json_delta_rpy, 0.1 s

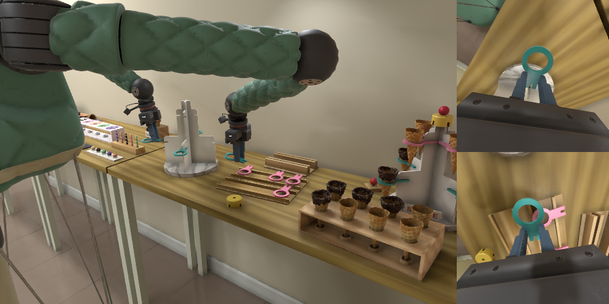R 721 -102 92, 6 6 -100, 97 24 7, 24. L 580 261 130, 9 -11 -99, 77 64 0, 24. Base. Camera -132 -1004 555, 62 71 -33, 74 -67 -4

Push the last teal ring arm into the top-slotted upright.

{"right": {"position": {"x": 2.1, "y": 8.3, "z": 1.8}, "rotation": {"roll": 0.6, "pitch": 0.9, "yaw": -8.7}, "grip": 0.00}, "left": {"grip": 0.00}}
